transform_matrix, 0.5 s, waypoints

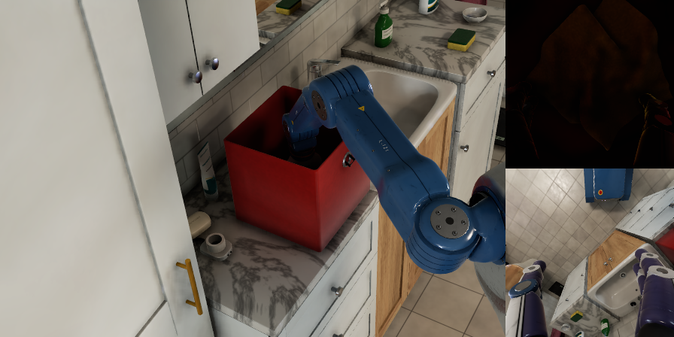R 545 -226 382, 0 0 -100, 0 100 0, 126, tips 0 -75 146, 12 74 147, -12 74 147. L 631 326 14, 1 -1 -100, 9 -100 1, 126, tips 0 81 141, 12 -87 139, -12 -83 141. Camera -574 575 1126, 77 -8 -63, -18 -98 -10
right matrix: -1.000 0.000 -0.001 0.545 0.000 1.000 0.001 -0.226 0.001 0.001 -1.000 0.382; gripper: 0.126; thumb: 0.000 -0.075 0.146; index: 0.012 0.074 0.147; middle: -0.012 0.074 0.147
left matrix: 0.996 0.089 0.010 0.631 0.089 -0.996 -0.007 0.326 0.009 0.008 -1.000 0.014; gripper: 0.126; thumb: 0.000 0.081 0.141; index: 0.012 -0.087 0.139; middle: -0.012 -0.083 0.141

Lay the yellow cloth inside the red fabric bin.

right matrix: -1.000 0.000 -0.001 0.547 0.000 1.000 0.000 -0.225 0.001 0.000 -1.000 0.382
left matrix: 0.996 0.087 0.003 0.631 0.087 -0.996 0.009 0.327 0.004 -0.009 -1.000 0.002; thumb: 0.000 0.093 0.133; index: 0.012 -0.090 0.135; middle: -0.012 -0.092 0.135
